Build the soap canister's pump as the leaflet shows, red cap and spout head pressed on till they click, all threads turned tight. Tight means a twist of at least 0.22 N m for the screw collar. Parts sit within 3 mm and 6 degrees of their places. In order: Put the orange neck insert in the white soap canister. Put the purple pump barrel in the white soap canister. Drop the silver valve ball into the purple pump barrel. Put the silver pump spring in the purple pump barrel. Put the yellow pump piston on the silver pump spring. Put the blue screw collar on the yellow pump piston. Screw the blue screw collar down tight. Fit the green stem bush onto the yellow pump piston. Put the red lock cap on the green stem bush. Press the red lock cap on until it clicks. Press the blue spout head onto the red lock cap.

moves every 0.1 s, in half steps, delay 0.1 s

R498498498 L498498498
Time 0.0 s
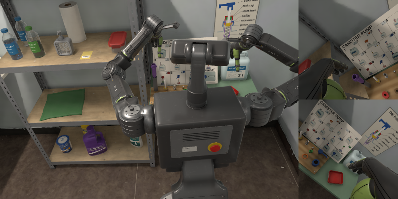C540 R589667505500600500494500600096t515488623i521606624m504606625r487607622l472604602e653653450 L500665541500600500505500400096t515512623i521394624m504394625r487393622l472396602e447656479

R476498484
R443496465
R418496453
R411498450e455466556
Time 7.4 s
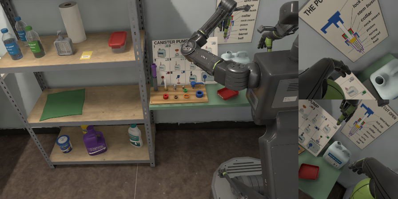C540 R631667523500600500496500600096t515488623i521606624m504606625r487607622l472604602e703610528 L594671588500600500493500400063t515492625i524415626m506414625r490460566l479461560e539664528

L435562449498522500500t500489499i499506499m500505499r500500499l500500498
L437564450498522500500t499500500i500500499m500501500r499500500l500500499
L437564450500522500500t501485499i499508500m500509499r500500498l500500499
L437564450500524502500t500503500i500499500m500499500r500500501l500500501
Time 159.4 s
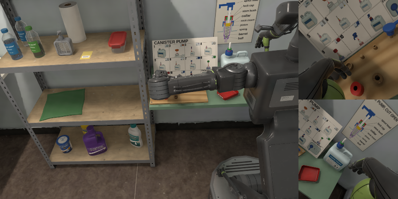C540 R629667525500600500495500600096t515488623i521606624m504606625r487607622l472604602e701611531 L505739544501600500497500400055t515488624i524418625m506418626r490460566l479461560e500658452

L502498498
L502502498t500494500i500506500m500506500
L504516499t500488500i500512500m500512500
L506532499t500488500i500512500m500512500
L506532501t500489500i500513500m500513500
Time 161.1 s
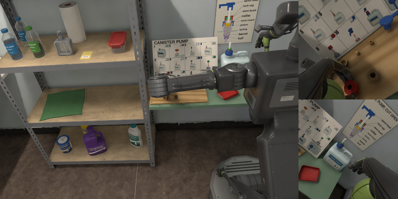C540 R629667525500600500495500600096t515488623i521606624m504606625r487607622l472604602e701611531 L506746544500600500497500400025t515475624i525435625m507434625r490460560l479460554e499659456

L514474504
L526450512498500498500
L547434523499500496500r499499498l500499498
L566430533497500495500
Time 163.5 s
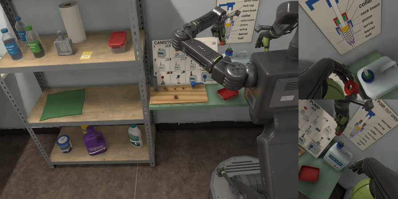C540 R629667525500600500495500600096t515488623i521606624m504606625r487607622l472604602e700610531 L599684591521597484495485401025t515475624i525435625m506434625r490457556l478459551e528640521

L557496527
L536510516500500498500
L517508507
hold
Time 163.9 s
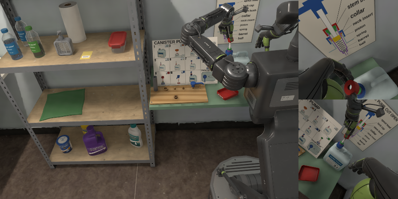C540 R629667525500600500495500600096t515488623i521606624m504606625r487607622l472604602e700610531 L610684597522596483495484401025t515475624i525435625m506434625r490457556l478459551e539638529

L500498498
hold
hold
L500502500498500502500
L498506502
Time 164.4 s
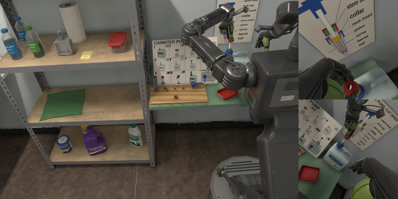C540 R629667525500600500495500600096t515488623i521606624m504606625r487607622l472604602e700610531 L610684597522596484495484401025t515475624i525435625m506434625r490457556l478459551e540638529

L498508502
L500508498
L502508498500500502500
L502508498
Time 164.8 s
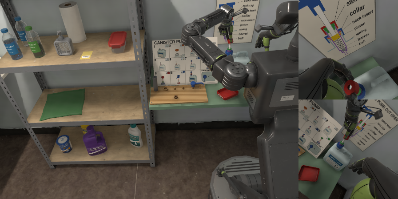C540 R629667525500600500495500600096t515488623i521606624m504606625r487607622l472604602e700610531 L610686597522596483495483402025t515475624i525435625m506434625r490457556l478459551e540639529

L500508498
L501508496
L500508498
L502508498t503480495
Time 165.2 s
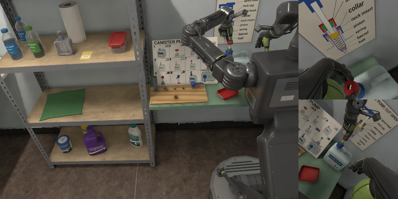C540 R629667525500600500495500600096t515488623i521606624m504606625r487607622l472604602e700610531 L610688597521596482495483402025t515475624i525435625m506434625r490457556l478459551e540640530

L503504496
L505502495
L505500495
L507502495502500502500
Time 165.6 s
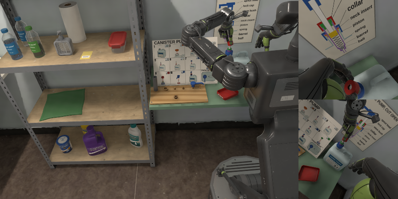C540 R629667525500600500495500600096t515488623i521606624m504606625r487607622l472604602e700610531 L610690597521596483495483402025t516475624i525435625m506434625r490457556l478459551e540641530

L507500495508500511500
L505500495517500521500
L505500495520500527500
L505502497520500527500
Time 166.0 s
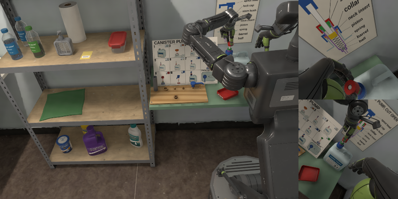C540 R629667525500600500495500600096t515488623i521606624m504606625r487607622l472604602e700610531 L610691596511599491497491400025t516475624i525435625m506434625r490457556l478459551e542639530

L502504498514500516500
L500508498
L498508498
L500510498
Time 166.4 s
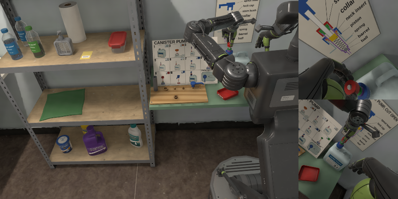C540 R629667525500600500495500600096t515488623i521606624m504606625r487607622l472604602e700610531 L610692597501600498497498400025t516475624i525435625m506434625r490457556l478459551e544637531

L500510498
L502508498
L500508498
L500508498t501480494i497511497m500509497e506498503
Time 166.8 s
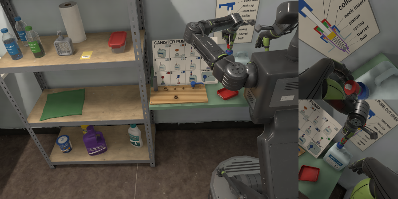C540 R629667525500600500495500600096t515488623i521606624m504606625r487607622l472604602e700610531 L610694597501600498497498400025t516475624i525435625m506434625r490457556l478459551e544638531

L500508498
L502508498
L501510496
L500498498
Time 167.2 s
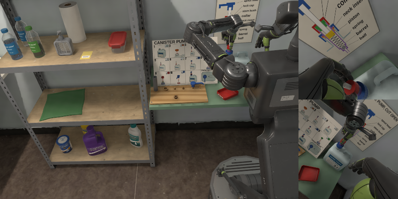C540 R629667525500600500495500600096t515488623i521606624m504606625r487607622l472604602e700610531 L610696597501600498497498400025t515474624i523434625m506434625r490457556l478459551e544638531

hold
hold
hold
hold
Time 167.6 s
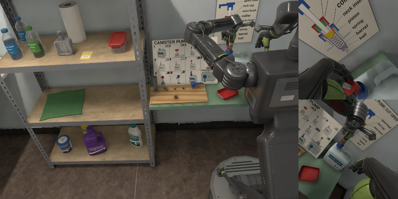C540 R629667525500600500495500600096t515488623i521606624m504606625r487607622l472604602e700610531 L610696597501600498497498400025t515474624i523434626m506434625r490457556l478459551e544639531

hold
hold
hold
L501498496t500484496i499509498m500507498
L501500496t500494499i500503499m500503499
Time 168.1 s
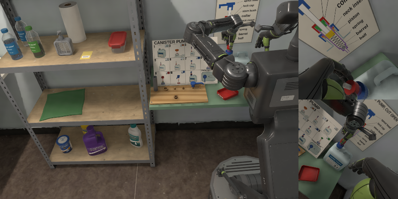C540 R629667525500600500495500600096t515488623i521606624m504606625r487607622l472604602e700610531 L610696597501600498497498400025t515474624i523434626m506434625r490457556l478459551e544638531

L500504498t500501500i500499500m500499500
L500508498t500503500i500497500m500497500
L500510498m500498500
L501510496
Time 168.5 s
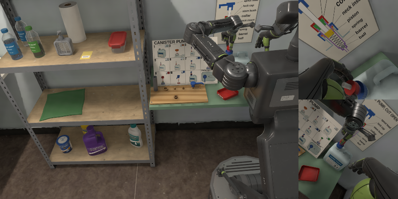C540 R629667525500600500495500600096t515488623i521606624m504606625r487607622l472604602e700610531 L610698597501600498497498400030t515477624i524432626m506432626r490457556l478459551e544639531

Lt500499500i500498500m500499500r500501501l500500501
Li500499500r500502504l500501503
Lr500501503
Lr500502506l501502506
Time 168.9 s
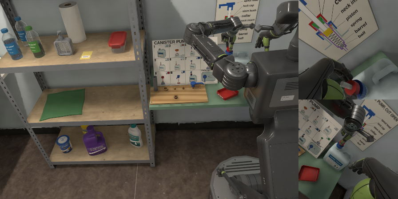C540 R629667525500600500495500600096t515488623i521606624m504606625r487607622l472604602e700610531 L610699596501600498497498400031t515477624i524430626m506430626r490458558l478459553e544640532

Lt500495500i500506499m500506499r500501507l501501506
L502500498
Lt500499500i500506500m500506500
L500504498t501492498i499502499m500502499
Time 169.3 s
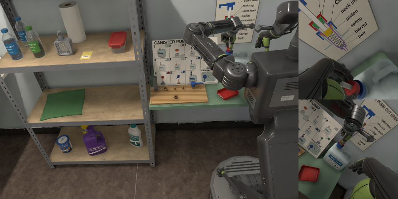C540 R629667525500600500495500600096t515488623i521606624m504606625r487607622l472604602e700610531 L610699597501600498497498400027t515476625i524433625m506434625r490459565l479461559e544640532

L500508498t502479494i499508498m500507497r500500498l500500498
L500512498t504467488i498513495m499513494r500500497
L500514498t504466487i498515495m499515494l501500497
L500518498i498516495r500500497
